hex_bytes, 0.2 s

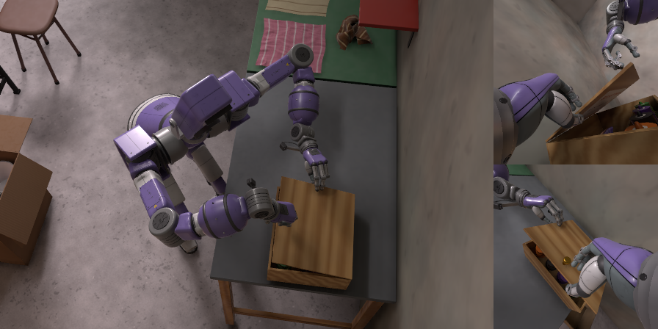R 81 1548 672, -20 98 2, 96 19 21, 39, tips 15 20 124, 24 74 125, 6 74 125, -10 40 66. L 230 1638 834, 15 47 -87, -25 87 42, 14, tips 15 -32 124, 23 -61 126, 6 -61 125, -10 -40 66. Base. Camera 2583, -1 87 49, 100 1 0

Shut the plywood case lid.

86E9027D48748217FE971800800800800800800800800800800800800800800800800800800E1B800800800800800800800800800800800800800800800
